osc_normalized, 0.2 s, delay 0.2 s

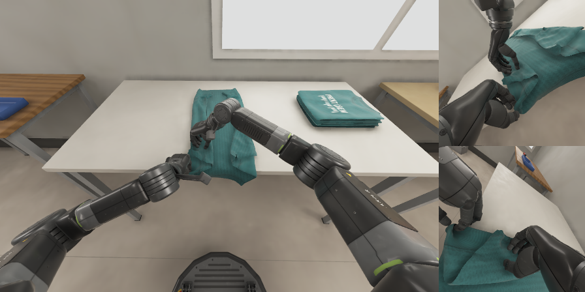R 566 76 820, 0 0 -100, 35 94 0, 20, tips 16 29 124, 21 64 125, 4 64 125, -13 65 122, -27 67 109. L 431 120 813, 14 -1 -99, -99 1 -14, 8, tips 15 -35 125, 21 -57 126, 4 -59 126, -13 -59 122, -28 -62 110. Base. Head 0 42. Camera 130 1 1308, 66 0 -75, 0 -100 0

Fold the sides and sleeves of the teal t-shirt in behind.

[0.000, 0.000, 0.000, 0.000, 0.000, 0.000, 0.56, -0.006, -0.004, -0.002, 0.000, 0.006, 0.006, 0.000, 0.000, 0.000, 0.000, 0.000, 0.000, 0.000, 0.000, 0.000, -0.005, 0.002, -0.008, 0.000, 0.000, 0.000, 1.00, 0.000, -0.025, -0.002, 0.000, 0.023, -0.004, 0.000, 0.023, -0.003, 0.000, 0.019, 0.000, 0.002, 0.023, 0.000, 0.000, 0.000, 0.000, 0.000, 0.000]
